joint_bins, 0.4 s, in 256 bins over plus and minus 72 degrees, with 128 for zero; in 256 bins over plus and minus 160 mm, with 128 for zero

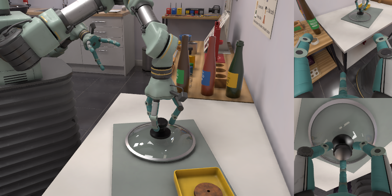R joints 120 -1 119 112 50 65 -90, 370 -474 81, 0 0 -100, -92 40 0, 53, tips 0 -35 146, 30 17 146, -30 18 147. L joints 37 46 -24 128 -106 74 -104, 427 87 163, 20 -89 -40, -83 -37 42, 142, tips 0 82 147, 71 -41 147, -71 -41 147. Torso joints 292. Camera -29 -1051 476, 47 78 -41, 85 -52 -1

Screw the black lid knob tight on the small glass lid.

134 132 135 128 123 117 97 96 128 128 128 128 128 128 128 128 128 128 128 128 128 128 128 128 255 128 128 128 128 128 128 128 128 128 128
